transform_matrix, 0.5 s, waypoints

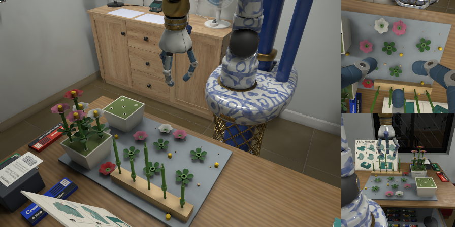R 402 -88 1067, -1 0 -100, 38 93 0, 51, tips 0 -40 147, 26 15 147, -26 15 147. Base. Camera 968 263 1426, -67 -44 -60, -54 84 -1
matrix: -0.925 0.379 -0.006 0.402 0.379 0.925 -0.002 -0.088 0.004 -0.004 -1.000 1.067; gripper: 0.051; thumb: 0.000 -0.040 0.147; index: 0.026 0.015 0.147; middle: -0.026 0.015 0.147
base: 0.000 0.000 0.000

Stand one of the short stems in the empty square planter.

matrix: -0.862 0.507 0.005 0.498 0.507 0.862 0.003 -0.017 -0.003 0.005 -1.000 1.038; gripper: 0.016; thumb: 0.000 -0.019 0.144; index: 0.007 0.004 0.141; middle: -0.007 0.005 0.141
